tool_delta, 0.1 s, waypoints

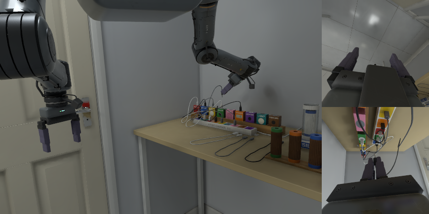R 354 171 1321, -58 70 42, -55 5 -83, 11. L -331 232 718, 0 100 0, 60 0 80, 94. Base. Camera 375, -1 18 98, 100 6 0

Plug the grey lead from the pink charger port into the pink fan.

R561477505500500502489 L499500500500500500500 B500500500
